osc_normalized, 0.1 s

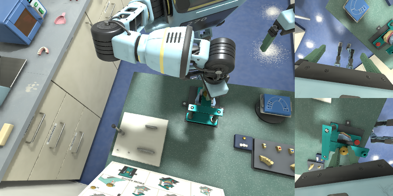R 490 -155 138, 1 0 -100, -100 3 -1, 24. L 420 112 214, 0 0 -100, 0 -100 0, 110. Base. Camera 725 -340 733, -43 -4 -90, 24 96 -15

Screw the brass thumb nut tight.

[0.000, 0.000, 0.000, 0.000, 0.000, 0.000, 0.32, 0.000, 0.000, 0.000, 0.000, 0.000, 0.000, -1.00, 0.000, 0.000, 0.000]
